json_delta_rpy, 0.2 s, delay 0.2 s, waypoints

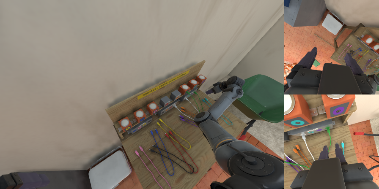R 307 -817 148, 39 -9 -92, -14 -99 4, 25. L 321 210 478, 0 0 -100, 38 -92 1, 94. Base. Camera 221 -44 779, 50 -36 -79, -58 -81 0

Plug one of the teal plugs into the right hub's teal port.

{"right": {"position": {"x": -14.9, "y": -36.2, "z": -32.0}, "rotation": {"roll": -1.5, "pitch": 0.2, "yaw": 1.3}}, "left": {"position": {"x": -0.2, "y": -0.1, "z": 0.0}, "rotation": {"roll": 0.0, "pitch": 0.3, "yaw": -0.8}}, "base": {"forward": 0.1, "left": 0.0, "turn_left": 0.0}}
